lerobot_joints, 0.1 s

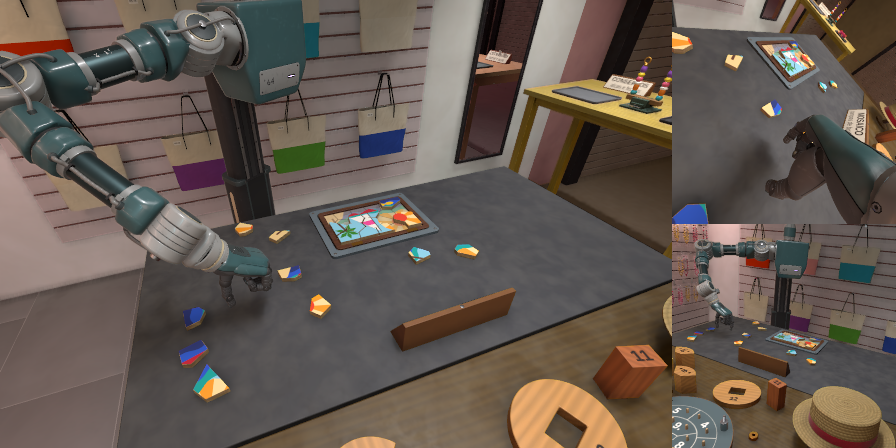R joints 41 87 -76 102 121 -45 -85, 354 -348 60, -1 -5 -100, 23 97 -5, 42, tips 15 8 125, 15 85 125, 6 43 74, -10 40 66, -22 39 60. Torso joints 826. Base. Camera 806 -601 562, -53 62 -58, 77 64 -3
{"j1.pos": 40.5, "j2.pos": 87.0, "j3.pos": -75.5, "j4.pos": 102.4, "j5.pos": 120.5, "j6.pos": -45.3, "j7.pos": -85.1, "grip.pos": 43, "thumb_x.pos": 15.2, "thumb_y.pos": 7.6, "thumb_z.pos": 124.8, "index_x.pos": 14.7, "index_y.pos": 85.3, "index_z.pos": 125.4, "middle_x.pos": 6.0, "middle_y.pos": 43.3, "middle_z.pos": 74.2, "ring_x.pos": -9.9, "ring_y.pos": 40.2, "ring_z.pos": 65.9, "little_x.pos": -21.6, "little_y.pos": 38.9, "little_z.pos": 59.8, "t1.pos": 825.9, "forward.pos": 0.0, "left.pos": 0.0, "turn_left.pos": 0.0}

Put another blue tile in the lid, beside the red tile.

{"j1.pos": 38.0, "j2.pos": 87.1, "j3.pos": -74.7, "j4.pos": 87.9, "j5.pos": 132.9, "j6.pos": -53.8, "j7.pos": -104.8, "grip.pos": 43, "thumb_x.pos": 15.1, "thumb_y.pos": 7.7, "thumb_z.pos": 124.9, "index_x.pos": 14.7, "index_y.pos": 85.5, "index_z.pos": 125.4, "middle_x.pos": 5.8, "middle_y.pos": 43.5, "middle_z.pos": 74.0, "ring_x.pos": -10.0, "ring_y.pos": 40.1, "ring_z.pos": 65.9, "little_x.pos": -20.9, "little_y.pos": 38.9, "little_z.pos": 59.1, "t1.pos": 825.9, "forward.pos": -0.2, "left.pos": 0.1, "turn_left.pos": 0.0}
